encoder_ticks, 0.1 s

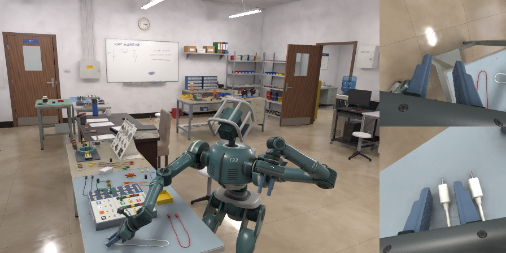R joints 82 5 -100 31 -136 75 94, 720 -256 21, 44 -62 -65, -82 -57 0, 30. L joints 130 73 -86 116 -78 103 -102, 390 331 314, 44 0 -90, 50 -83 25, 30. Torso joints 292. Base. Camera 1472 674 846, -81 -54 -23, -56 83 2
2978,2104,910,2396,500,2902,3115,30,3527,2883,1068,3371,1156,3225,890,30,292,0,0,2048

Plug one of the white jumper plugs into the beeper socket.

2967,2093,909,2370,499,2887,3114,30,3527,2882,1068,3370,1155,3224,889,30,292,0,0,2048
